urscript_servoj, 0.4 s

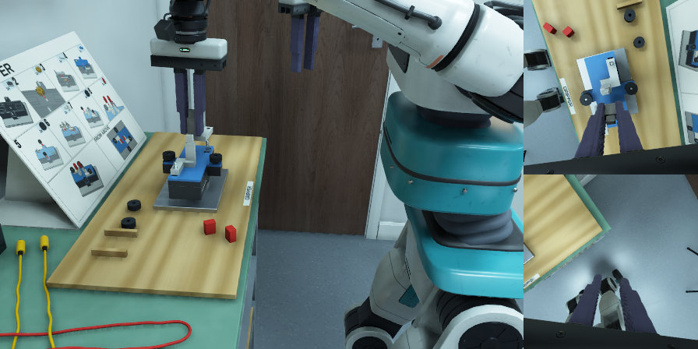R joints 117 76 -91 132 -68 104 100, 301 -301 209, 0 0 -100, -66 -75 0, 31. L joints 113 -4 -116 66 -57 77 147, 499 -42 141, 0 0 -100, 100 -5 0, 17. Torso joints 371. Base. Camera 278 780 469, 9 -89 -45, -99 -11 3
servoj([2.0441, 1.3305, -1.5925, 2.3006, -1.1887, 1.8164, 1.7379]) # right
rq_move(192) # right
servoj([1.9736, -0.0613, -2.0261, 1.1515, -0.9985, 1.3405, 2.5724]) # left
rq_move(221) # left
set_torso([0.371])
set_base([0.000, 0.000, 0.0000])

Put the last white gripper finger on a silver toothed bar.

servoj([1.9640, -0.0670, -2.0457, 1.1573, -0.9965, 1.3155, 2.6647]) # left
rq_move(254) # left
